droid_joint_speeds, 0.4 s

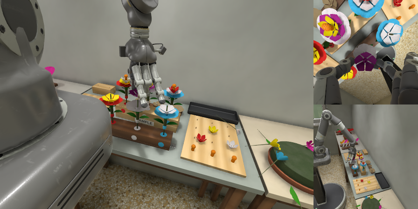R joints -24 19 -29 130 2 41 111, 456 -22 223, -2 -2 -100, -72 -69 3, 61, tips 0 -44 176, 30 116 165, 0 41 178, -30 113 167. Torso joints 840. Base. Camera -23 -204 451, 85 20 -49, 27 -96 8

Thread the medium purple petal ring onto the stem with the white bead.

[0.00, 0.01, 0.00, 0.00, 0.01, -0.01, 0.01, 0.63, 0.000, 0.000, 0.000, 0.000, 0.000, 0.000, 0.000, -0.003, -0.001, 0.000, 0.000, 0.000, 0.000, 0.000, 0.000, 0.000]
